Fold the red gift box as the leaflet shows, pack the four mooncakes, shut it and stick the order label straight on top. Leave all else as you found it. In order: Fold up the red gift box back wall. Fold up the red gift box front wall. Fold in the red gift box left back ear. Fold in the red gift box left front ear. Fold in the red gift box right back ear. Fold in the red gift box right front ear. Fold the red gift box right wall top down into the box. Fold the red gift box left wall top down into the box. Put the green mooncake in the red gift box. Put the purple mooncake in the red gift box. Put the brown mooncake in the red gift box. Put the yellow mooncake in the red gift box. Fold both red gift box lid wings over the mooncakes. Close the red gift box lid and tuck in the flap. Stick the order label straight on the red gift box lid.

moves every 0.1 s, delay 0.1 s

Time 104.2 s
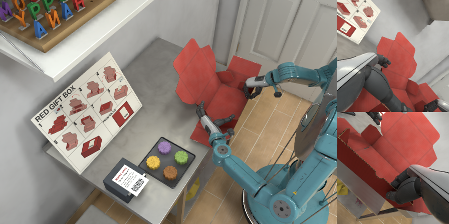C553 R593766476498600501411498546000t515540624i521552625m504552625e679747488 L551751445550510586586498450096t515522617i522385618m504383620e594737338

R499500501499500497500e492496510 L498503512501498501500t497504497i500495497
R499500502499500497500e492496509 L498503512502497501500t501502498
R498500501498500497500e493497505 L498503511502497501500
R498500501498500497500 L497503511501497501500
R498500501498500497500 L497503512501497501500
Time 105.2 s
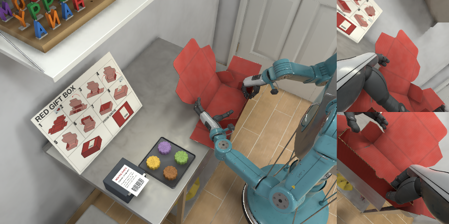C553 R592766476506600497412506546000t515540624i521552625m504552625e674745491 L551755454544507590590499456096t515527614i521379614m504378616e598742347

L510500496
L510500496
L511500497
L511501497500500499500
L511501497
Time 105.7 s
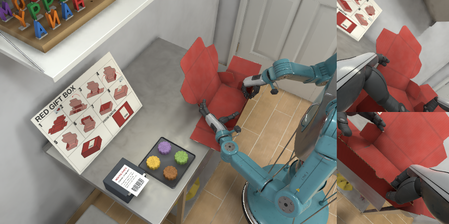C553 R592766476505600497412506546000t515540624i521552625m504552625e674745491 L556755453544507590590499456096t515527614i521379614m505378616e602742344

L511502497499500499500
L510502497m498500500
L510503497
L506505498502500503500
L503507500504500507500
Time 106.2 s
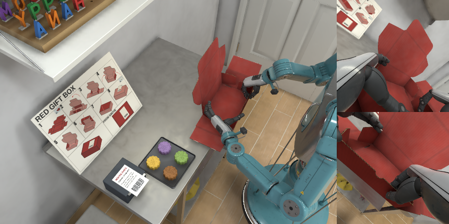C553 R592766476505600497412506546000t515540624i521552625m504552625e674745491 L562756451543508590590499457096t515528614i521379614m506378616e605742341

L501508500506500510500m497500500
L500508500506501511500
L500508500505501511500
L500507500505500509500m498501500
L500504500503500505500
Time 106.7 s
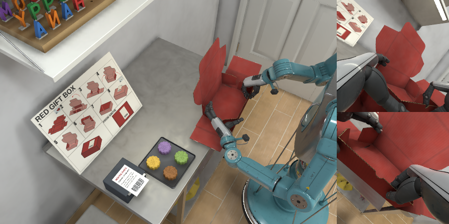C553 R592766476506600497412506546000t515540624i521552625m504552625e674745491 L562760451542507590588521457096t515528614i521379614m504378615e614747351

L500501501501500502500
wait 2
Rt501514495i499492497m501495498
Rt500505498i500497499m500498499
Rt500499500i500501500m500501500
Rt500499500i500501500
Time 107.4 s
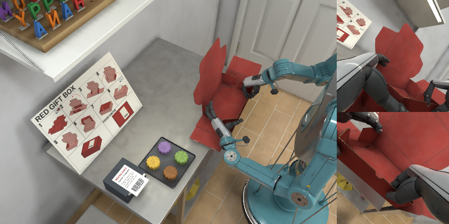C553 R592766477506600497412506546000t515540624i521553625m504553625e674745491 L562761451542507590587525458096t515528614i521379614m503378615e616748354

Rt500499500i500502500m500502500 Lm500500499
Rt500498500i500502500m500503500
Rt500494500i500506500m500507500 Lm501500500
Rt500489500i500511500m500512500
Rt500489500i500512500m500511500
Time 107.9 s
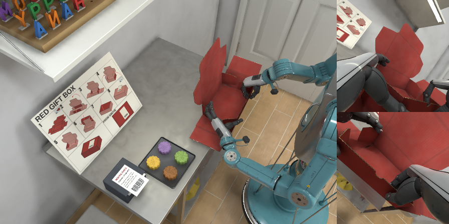C553 R592766477506600497412506546005t515536624i521556625m504557625e674745491 L562761451542507590587525458096t515528614i521379614m504378615e616748354

hold
Rm500503500
hold
hold
hold
R500497500
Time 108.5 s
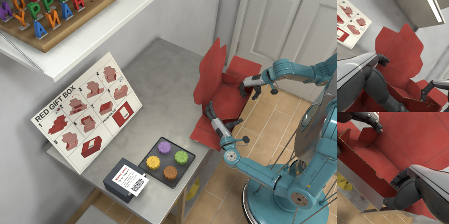C553 R592766476506600497412506546028t515525624i521568625m504568625e674745491 L562761451542507590587525458096t515528614i521379614m504378615e616748354

R501487500e493497505
R503477501e490495510
R509475505499496501500
R518477511496490504500
R534485523493480509500
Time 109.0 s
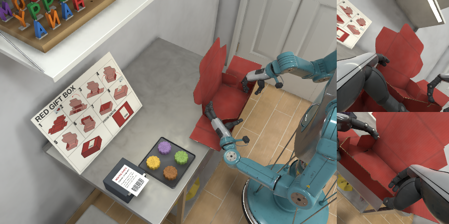C553 R595757478504600496410505542028t515525624i521568625m504568625e672743495 L562761451542507590587525458096t515528614i521379614m504378615e616748354

R547493533491471513500
R549497537491469514500
R545500537491471514500
R537504536491476513500e569435534
R529508538491482511500e545449519
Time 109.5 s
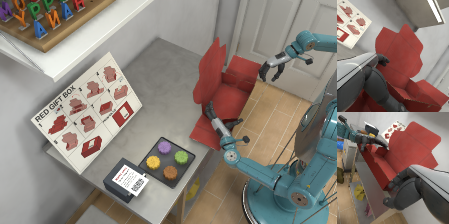C553 R617754494488597479401486494028t515525624i521568625m504568625e713726517 L562760451542507590587525458096t515528614i521379614m504378615e616748354

R524512541492485510500e526477501
R520514543493485511500e509507488
R517515543492482513500e492522488
R504514540492481515500
R482512534494481517500
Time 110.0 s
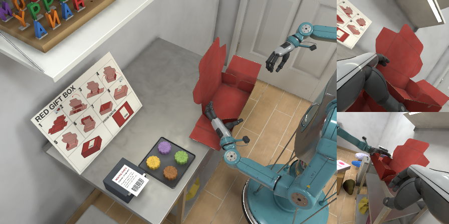C553 R628760516477588459413463468028t515525624i521568625m504568625e725718518 L562760451542507590587525458096t515528614i521379614m504378615e616748354

R466512528495481516500
R458507521497483513500
R455501514500486510500
R454496507503488508500
R455494504504490506500
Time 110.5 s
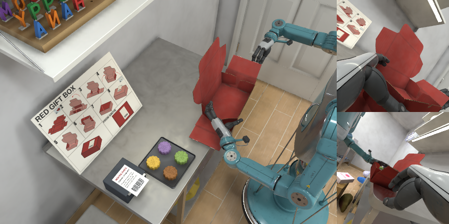C553 R608763527470578446439440448028t515525624i521568625m504568625e690728523 L562761451542507590587525458096t515528614i521379614m504378615e616748354

R470496502503495503500
R488498501
R499500500
R500500500500500500500
hold
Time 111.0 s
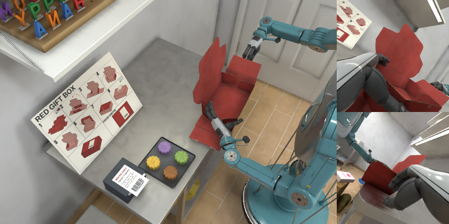C553 R598762528470579446445440442028t515525624i521568625m504568625e673724524 L562761451542507590587525458096t515528614i521379614m504378615e616748354

hold
hold
R497496493501500500500
R492492486502499500500
R490490483503498500500
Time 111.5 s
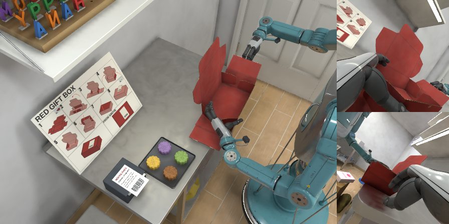C553 R597761526471579446445440442028t515525624i521568625m504568625e673724524 L562761451542507590587525458096t515528614i521379614m504378615e616748354

R490490483503499500500
R490489483504499500500
R490488484505498499500
R490488483506497498500
R490489482508497498500e499496504
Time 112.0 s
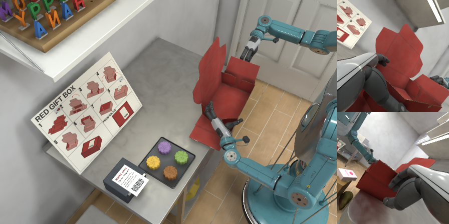C553 R591754516474584453447447434028t515525624i521568625m504568625e675726523 L562761451542507590587525458096t515528614i521379614m504378615e616748354

R490489482509498497500
R490490484510498496500
R493494489
R497498496502499499500
hold
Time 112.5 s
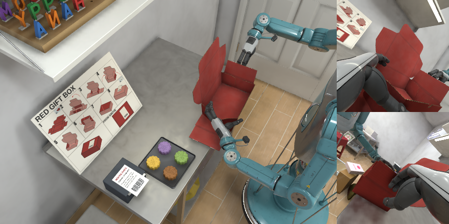C553 R587751510479591463447458426028t515525624i521568625m504568625e673724524 L562761451542507590587525458096t515528614i521379614m504378615e616748354

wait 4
R501500499
hold
hold
hold
R501501503 L502501500498500495500t500495504i500505504m500504504
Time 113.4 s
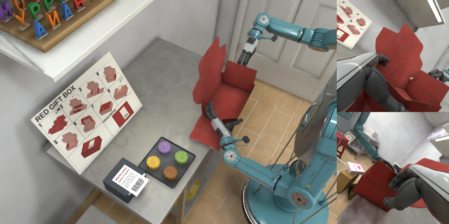C553 R588751510480591463447458426028t515525624i521568625m504568625e673724524 L562761451542507590587525458096t515528614i521379614m504378615e616748354

R502501505 L503502500496501491500
L504504501496501493500i500505503m499505503
R500501502 L503507501
R500501501 L502506501m497502501
Lt501494501i500506502m497504501
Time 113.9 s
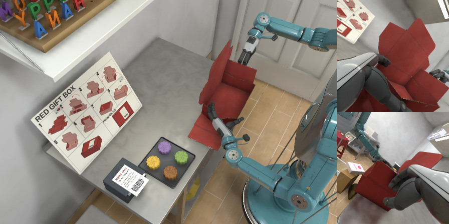C553 R588751511480591463447458426028t515525624i521568625m504568625e674724524 L564761451543507590588516456096t515523618i521384618m508383618e615747351

Lt501483505i499513505m496508503
Lt501483505m496508503
Lt500492502m496505502
Lt500501500i500501501
Lt500500501i500502502m496507504
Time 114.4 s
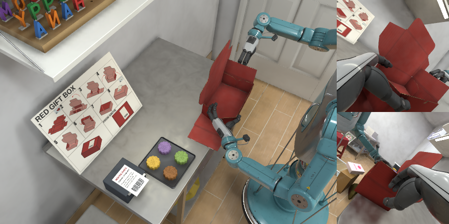C553 R588751511480591463447458426028t515525624i521568625m504568625e674724524 L563761451543507590588517456096t516507622i521397623m508387620e615747351

R499500500 Lt500507498i500492497m496499500
R497498497501501499500 L501504500t500508497i501491496m496498499
R496497493502501499500 L501505500t500508497i501491496
R495496491503501499500 L501506500t500506498i500495498
R494497490504501499500 Lm496500500
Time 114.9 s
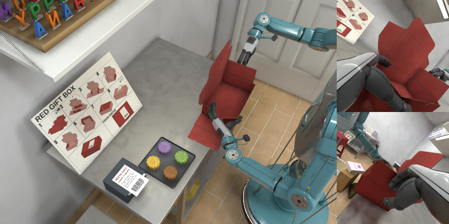C553 R587750510480592465446460426028t515525624i521568625m504568625e673724524 L564762451543507590588517456096t515516620i521388620m508384620e615747351

R491500485509501504500m500501500 L500505500t500503499i500498499
R489503480514501510500
R490507479518501516500
R491511482519502520500 Lt500502499i500498499m495500500
R492515487518504523500 Lm496500500
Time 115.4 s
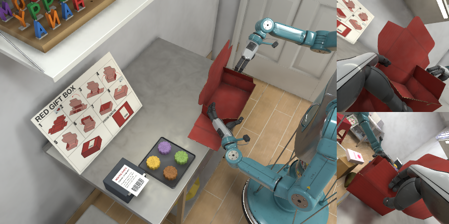C553 R583751502468593485449469420027t515525624i521566625m504568625e676727522 L564762451543507590588517456096t515520618i522386619m509383619e615747352

R495511493511504516500i500504501 Lm495501500
R498505498i500504501 Lm492501501
Ri500504501
R499501500500500500500i500504501 L499501500500500500500m493502501
Ri500504501 Lm492502501
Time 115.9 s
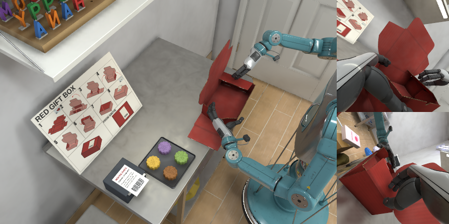C553 R580755499447585502452472417028t515525624i521567625m504569625e684732518 L564762451543508590588518456096t516522618i522384618m508383619e615747352

Lm492502500
hold
Ri501503501 L500503500m493501500
hold
R498509500504501504500 L500506499499500496500
